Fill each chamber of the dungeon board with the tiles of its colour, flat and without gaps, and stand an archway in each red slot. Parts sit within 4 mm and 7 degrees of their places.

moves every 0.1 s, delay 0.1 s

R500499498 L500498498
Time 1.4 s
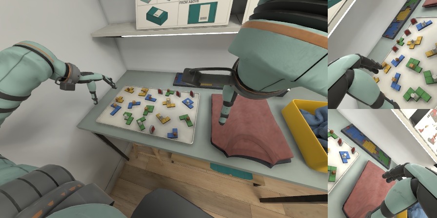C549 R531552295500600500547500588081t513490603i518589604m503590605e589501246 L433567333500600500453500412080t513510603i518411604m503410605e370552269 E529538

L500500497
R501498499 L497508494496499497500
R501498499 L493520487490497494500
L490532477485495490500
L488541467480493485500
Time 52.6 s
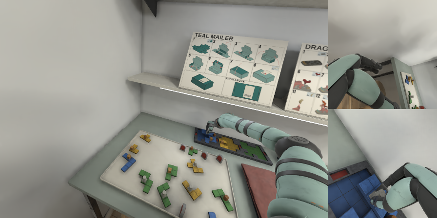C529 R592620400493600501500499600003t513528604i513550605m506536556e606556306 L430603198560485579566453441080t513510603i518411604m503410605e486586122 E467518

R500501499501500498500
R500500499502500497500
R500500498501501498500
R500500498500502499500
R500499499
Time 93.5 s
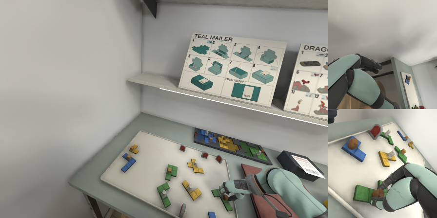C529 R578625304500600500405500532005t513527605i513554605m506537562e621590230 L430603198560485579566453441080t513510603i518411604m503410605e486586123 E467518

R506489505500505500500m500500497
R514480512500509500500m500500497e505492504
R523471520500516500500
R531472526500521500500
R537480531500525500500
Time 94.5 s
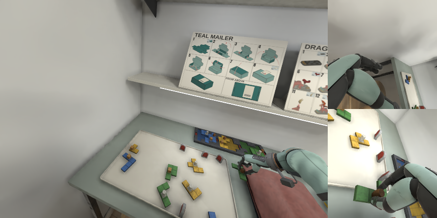C529 R607611327500600499446500584005t513528604i513553605m506537556e627581238 L430603198560485579566453441080t513510603i518411604m503410605e486586122 E467518

R542499534500528499500
R541499534501528499500
R540499534501528498500e501496528
R541499534500529498500e500494532
R541498535500529499500e499490536
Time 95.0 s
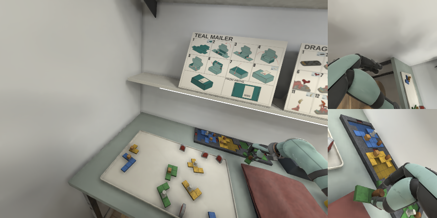C529 R630612346499600499496501600005t513528604i513553605m506537556e628578252 L430603198560485578566453441080t513510603i518411604m503410605e485586122 E467518

R541499535500528499500e496490538
R541499534500528498500
R540499534500528498500
R540499534500528498500
R536499530500525498500
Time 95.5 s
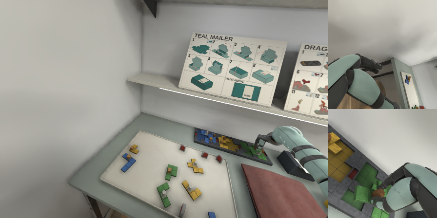C529 R653612366498600498548503588005t513528604i513553605m506537556e625572275 L429603198560485579566453441080t513510603i518411604m503410605e485586122 E467518

R529500523501520498500
R520505515501514498500
R511512508500507498500
R504516503
R501513500500501499500t501505499i500494498
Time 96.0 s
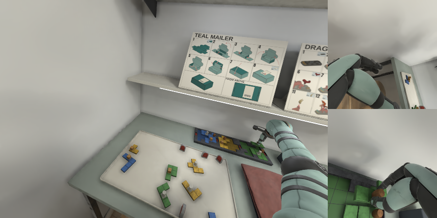C529 R667616377498600498574503568005t513528604i513553605m506537556e611569299 L429603198560485579566453441080t513510603i518411604m503410605e485586122 E467518

R500507499
R499502499
hold
hold
hold
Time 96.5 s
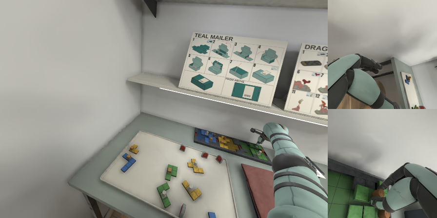C529 R668620377499600498574502567005t513527604i513553605m506537556e609570302 L429603198560485579566453441080t513510603i518411604m503410605e485586122 E467518

R498498498500498498500
R497499497499496497500
R498501497
R499501498500499500500
R499501499
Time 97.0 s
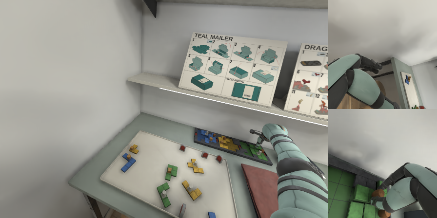C529 R667621377502600497572501570005t513527604i513553605m506537556e611571299 L429603198560485579566453441080t513510603i518411604m503410605e485586122 E467518

R499501499
R500501499501500498500
R500500499502500497500
R500499499
R499499498500499499500
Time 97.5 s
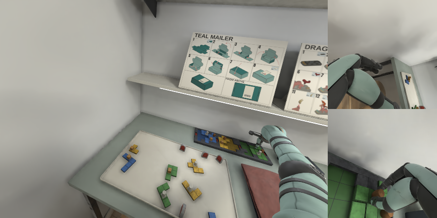C529 R667623377504600499571498570005t513527605i513552605m506537556e612573297 L429603198560485579566453441080t513510603i518411604m503410605e485586122 E467518

hold
hold
hold
R500499499t500503499i500498499
R500500499t500499500i500499500
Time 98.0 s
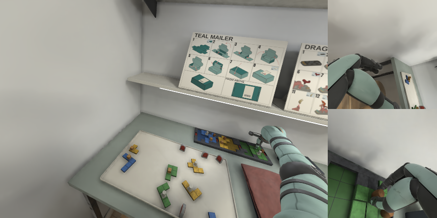C529 R667623377505600499571498570005t513527605i513552605m506537556e613573297 L429603198560485579566453441080t513510603i518411604m503410605e485586122 E467518

R499500499i500501500
Rt500498500i500502500
R500497499t500498500i500502500
R500495499t500497500i500503500
R499490499500500499500t500495500i500504500m500500502
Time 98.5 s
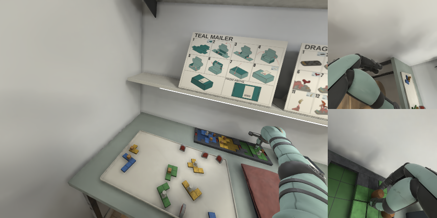C529 R667623377505600499571498570009t513524605i513555605m506537556e612573297 L429603198560485579566453441080t513510603i518411604m503410605e485586122 E467518

R499484498m500500504
R497478498500499500500t500497500m499500505
R493475498500497500500i500501500
R483482496500492500500
R471492494500486501500m500500501
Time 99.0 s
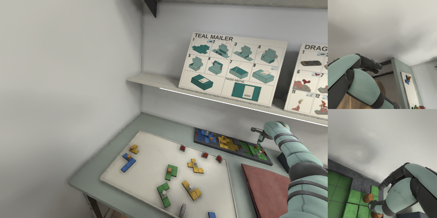C529 R665614377506600499568497573015t513520605i513559605m505537561e616569294 L429603198560485579566453441080t513510603i518411604m503410605e485586122 E467518

R459497491500480501500m500500501
R450498489500475501500
R444498488500473501500
R443498489500472501500
R443499489500472501500
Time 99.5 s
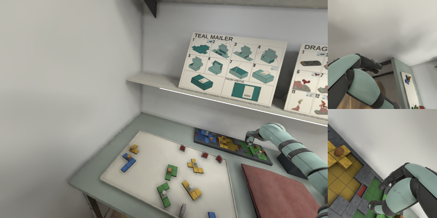C529 R640613372506600501532497595015t513520605i513559605m505536562e624571277 L429603198560485579566453441080t513510603i518411604m503410605e485586122 E467518

R442499489499472502500
R442499489499471502500
R442499489500471502500
R442499489500472502500
R442498489499472501500
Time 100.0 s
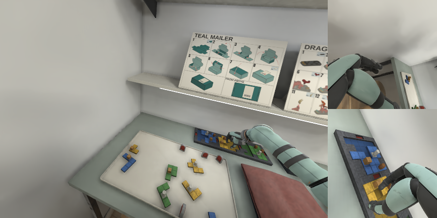C529 R608613366504600503478498598015t513520605i513559605m505536562e626574271 L430603198560485579566453441080t513510603i518411604m503410605e485586122 E467518

R443498490499471501500
R442499490499471501500
R442499490499472501500
R442498489499472502500
R442498489500471502500e489504523
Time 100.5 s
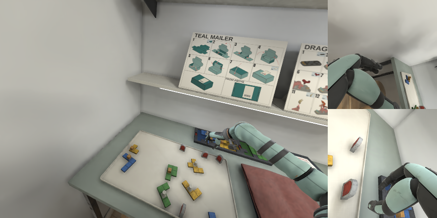C529 R577613360502600503432500573015t513520605i513559605m505536562e624574277 L430603198560485579566453441080t513510603i518411604m503410605e486586122 E467518

R442498490500471501500e486504527
R442498490499472501500e483501531
R442497490499472501500e479501534
R442497490500472501500e475505535
R442497490500472501500e469510536
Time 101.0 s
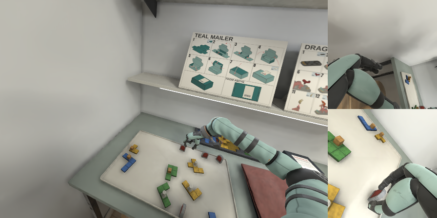C529 R545613355500600502404500527015t513520605i513559605m505536562e615575293 L430603198560485579566453441080t513510603i518411604m503410605e486586122 E467518

R442498489499472501500
R442497489500471501500
R442497490500472501500
R442497490500472501500
R442497489500472500500
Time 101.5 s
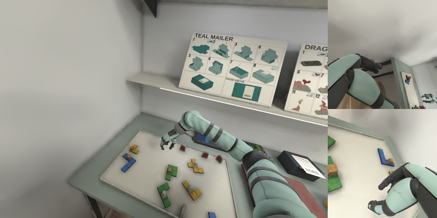C529 R513613349499600501403500474015t513520605i513559605m505536562e595581312 L430603198560485579566453441080t513510603i518411604m503410605e486586122 E467518

R443498489500472500500
R443499489500473500500
R444500489500473500500
R450506489500476501500
R458513491501480501500
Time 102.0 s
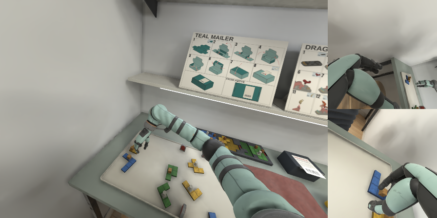C529 R482614343500600499431499428015t513520605i513559605m505536562e560583325 L430603198560485579566453441080t513510603i518411604m503410605e486586122 E467518

R471513494501485500500
R483509496501491500500
R493504497
hold
R501498500
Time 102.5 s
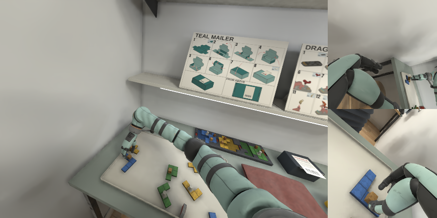C529 R471620341500600500446500416015t513520605i513559605m505536562e541584324 L430603198560485579565453441080t513510603i518411604m503410605e486586122 E467518

hold
R500499499t500503500i500498500
R501504499500499500500t500506500i500496500
R501509500i500496500
R501510500t500505500i500496500
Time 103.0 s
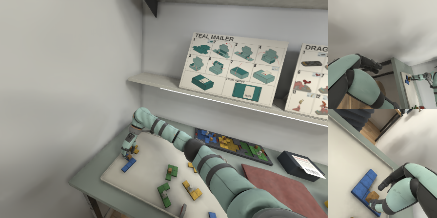C529 R471622341500600500447500415011t513523605i513557605m505536562e541584324 L430603198560485579565453441080t513510603i518411604m503410605e486586122 E467518

R501507500t500505500i500496500
R500503499t500505500i500496500
R500500499t500505500i500495500
Rt500503499i500497499
R501498499t500507497i501493497m500500498
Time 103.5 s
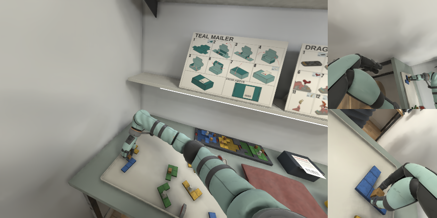C529 R470625341500600500447500415005t513528605i513553606m505536562e540586323 L430603198560485579565453441080t513510603i518411604m503410605e486586122 E467518

R501493500t501511496i502490496m500500497
R502485500500502500500
R508476502500510500500m500500497
R514471506500519500500e526496504
R523478510500530500500m500500497
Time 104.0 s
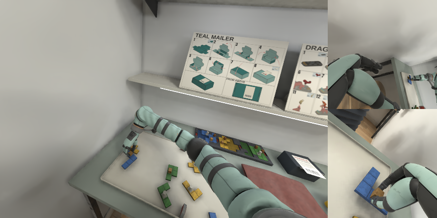C529 R473617342500600500438500422003t513528604i514552605m505537558e544584325 L430603198560485578565453441080t513510603i518411604m503410605e487586122 E467518

R531488513500540500500
R535495515500544501500
R536498516500545501500m500500498
R537498517499544500500
R537498517499543500500e543494485
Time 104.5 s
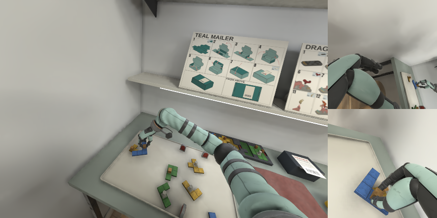C529 R490613351500600501401500489003t513528604i514552605m505537555e572584322 L430603198560485578565453441080t513510603i518411604m503410605e486586122 E467518

R536499516500541500500m500501498
R536499516500539500500
R536499516500536500500
R536498517500535500500
R536499517500533499500
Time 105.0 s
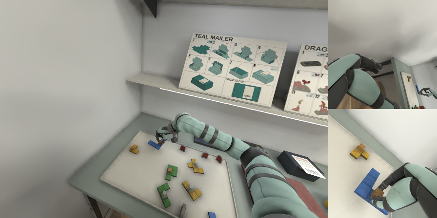C529 R510613361500600500420500560004t513528604i514552605m505538553e593579314 L430603198560485578565453441080t513510603i518411604m503410605e486586122 E467518

R536499516500531499500
R537498516500530500500e512490493
R537498516499528500500e511492493
R537498516499526499500
R536498517500524499500
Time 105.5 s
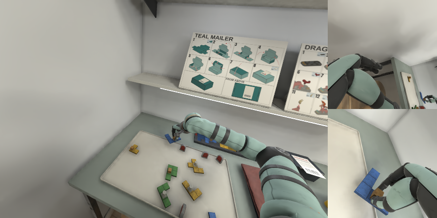C529 R531613371500600499466501594004t513528604i514552605m505538553e601572309 L430603198560485579566453441080t513510603i518411604m503410605e486586122 E467518

R536498516500522500500
R537499516500520500500
R536498516500518499500
R536498516500516499500
R536498516500514499500
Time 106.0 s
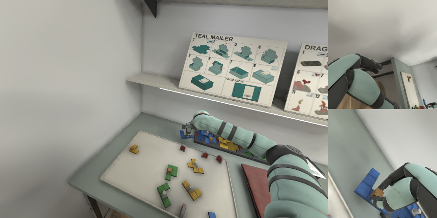C529 R551613380500600498505502600004t513528604i514552605m505538553e605566307 L430603198560485579566453441080t513510603i518411604m503410605e486586122 E467518

R536498517500512499500
R536498516501510500500
R536498516501508500500
R536499516500507499500
R534501515500505499500
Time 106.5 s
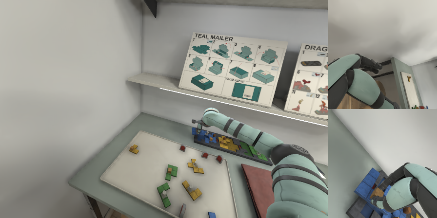C529 R572613390499600498525502597004t513528604i514552605m505538553e607564305 L430603198560485579566453441080t513510603i518411604m503410605e486586122 E467518

R529507513
R522513509500501500500t502511497
R513512505
R506508502
R502503499
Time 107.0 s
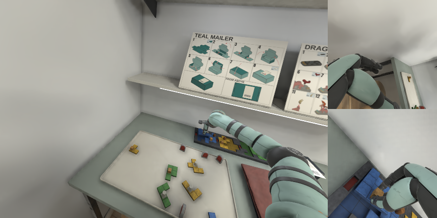C529 R584619396499600497529503596004t513529604i514553605m505538553e606567306 L430603198560485579566453441080t513510603i518411604m503410605e486586122 E467518

R500500498501500499500
hold
hold
R500497498502502505500
R501497496503503509500
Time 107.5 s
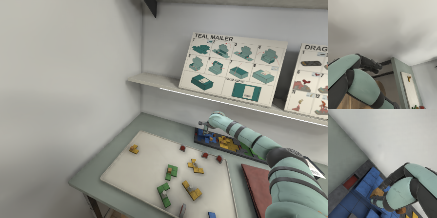C529 R585620396499600498529502596004t513529605i514553605m505538553e606568306 L430603198560485579566453441080t513510603i518411604m503410605e486586122 E467518

R501498496502502506500
R500500498
R499501499
R499502499
R499501500502500501500
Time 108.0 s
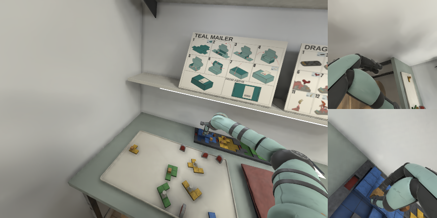C529 R585621395491600501531502595004t514529605i514552605m505538553e608568304 L430603198560485579566453441080t513510603i518411604m503410605e486586122 E467518

R500499500503500502500
R500499499502501501500
R500500498
hold
hold
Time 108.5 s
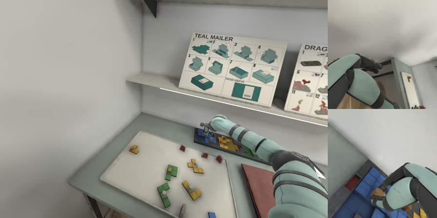C529 R585623396490599504532500595004t513529605i514552605m505538553e609569303 L430603198560485579566453441080t513510603i518411604m503410605e486586122 E467518

hold
R500498499501500501500t501506498i500496499
R500499499501500502500t500499500i500499500
R500499499i500501500
Rt500499500i500502500
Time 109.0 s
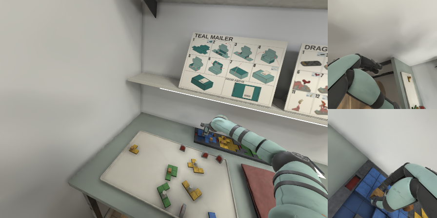C529 R585623396488599504532500595006t513527605i513553605m505538553e609569303 L430603198560485579566453441080t513510603i518411604m503410605e486586122 E467518

R500498499t500498500i500502500
R500497499t500498500i500503500
R500496499t500492500i500505500m500499503
R500493499t500494499i500503500m500499506
R499489498m500499506
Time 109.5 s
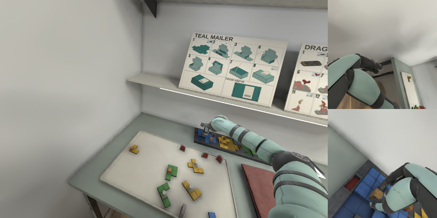C529 R585622396488599504532500595013t513522605i513558605m505537555e609569303 L430603198560485579566453441080t513510603i518411604m503410605e486586122 E467518

R497485497t500498500m500500505
R488483495t500499500i499501500m500500504
R477484491500500499500m500500502
R463489486499501499500m500500502
R450495482499501499500
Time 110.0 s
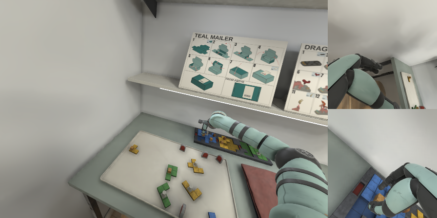C529 R577616393489599504532499595016t513519604i513559605m505536561e609565303 L429603198560485579566453441080t513510603i518411604m503410605e485586122 E467518

R442498479499501498500
R439498477499501498500
R438498477499501499500
R438498477499501499500
R438497477499501498500
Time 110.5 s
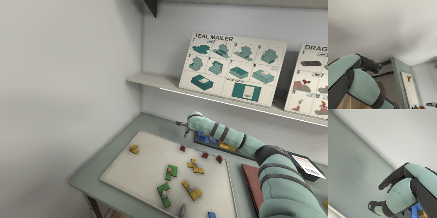C529 R545616382492600503535500594016t513519604i513559605m505536562e601571310 L430603198560485579566453441080t513510603i518411604m503410605e486586122 E467518

R439498478
R439498478499501499500
R439498477499501498500
R438498477499501498500
R439498478499501499500
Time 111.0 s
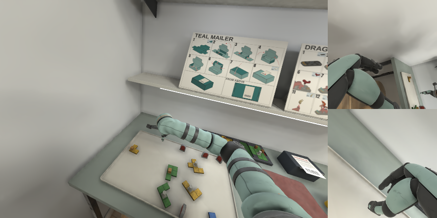C529 R510615369496600502536500593016t513519604i513559605m505536562e577581321 L430603198560485579566453441080t513510603i518411604m503410605e486586122 E467518

R439499478499501499500
R440500478499501498500
R446504479
R454508482500500499500e454507494
R468509487
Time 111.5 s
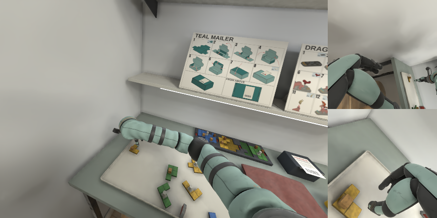C529 R478617358500600500538500592016t513519604i513559605m505536562e545583325 L430603198560485579565453441080t513510603i518411604m503410605e486586122 E467518

R482507492
R493503496500501501500
hold
R501498500500500500500
hold
R501499499
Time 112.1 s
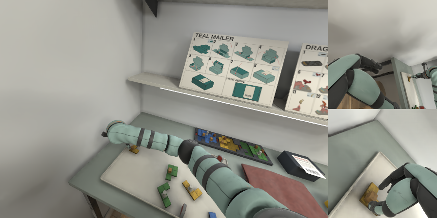C529 R471620355500600500539500592016t513519604i513559605m505536562e535585323 L430603198560485579565453441080t513510603i518411604m503410605e486586122 E467518

R501500499t500502500i500498500
R501504500t500504500i500496500
R501508500t500504500
R500509499t500504500i500496500
R500507499t500503500i500496500
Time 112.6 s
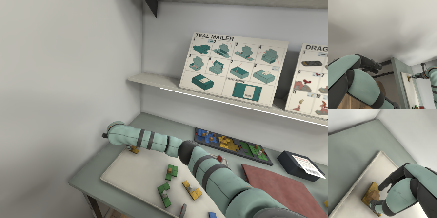C529 R471622355500600500539500592012t513522604i513557605m505536562e535586322 L430603198560485579565453441080t513510603i518411604m503410605e486586122 E467518

R501503499t500503500i500496500
R501500499t500503500i501496500
Rt500503500i501496500
Rt500499500i499500500
Rt500503499i500497499m500500499
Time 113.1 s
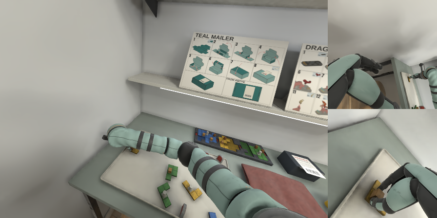C529 R470625355500600500539500592006t513526604i513552605m505536562e535587322 L430603198560485578565453441080t513510603i518411604m503410605e486586122 E467518

R502498500t500507498i501493498m500500498
R507492501500496500500t501510497i502490497m500500497
R514484502500491500500m500500497
R527474506500484501500t501510497i501491497m500500497
R538466509500477500500m500500497
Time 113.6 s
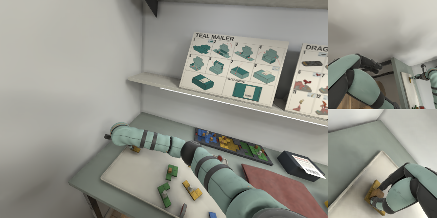C529 R474621356500600500532500595004t513527604i514551605m505537560e540586323 L430603198560485578565453441080t513510603i518411604m503410605e487586122 E467518

R543465509500474500500
R541470509500475500500m500500497
R530481507500481500500
R518491504500488499500
R508496502m500500498
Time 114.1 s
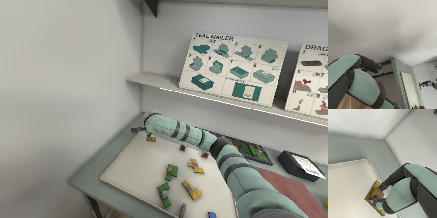C529 R493606361499600501490499599004t513527604i513551605m505537556e567580325 L430603198560485578566453441080t513510603i518411604m503410605e486586122 E467518

R502498500499499500500
hold
R500498499500500500500m500501499
B499499500
B495496501
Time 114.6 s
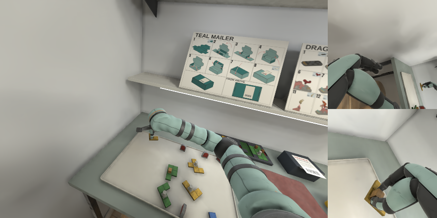C529 R495606361500600500485500599004t513527604i513551605m505537554e571579324 L430603198560485578565453441080t513510603i518411604m503410605e486586122 E467518

B486489504
B476481507
B467474509
B460469510
B455465511
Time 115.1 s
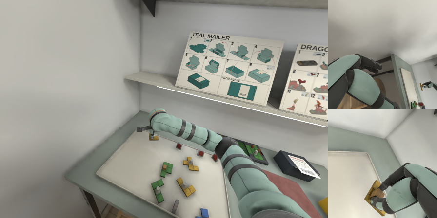C529 R496606361500600500485500599005t513527604i513551605m505538553e573579323 L431603197560485578565453441080t513510603i518411604m503410605e488585122 E468518

B452463512
B452462513
B454463512
B458467511
B464472509
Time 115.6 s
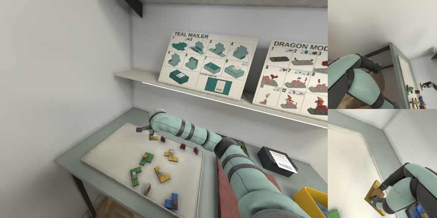C529 R495606361500600500485500599005t513527604i513551605m505538553e570579325 L430603198560485578566453441080t513510603i518411604m503410605e486586122 E467518

B471478507
R497499500 B480485505
B491493503
hold
hold
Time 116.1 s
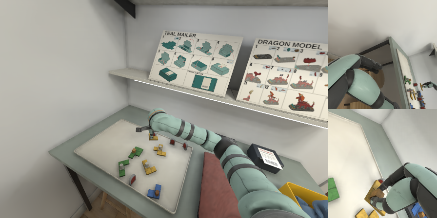C529 R494606362499600500485500599005t513527604i513551605m505538553e568579325 L429603198560485579566454441080t513510603i518411604m503410605e484586123 E467518

hold
hold
hold
hold
hold
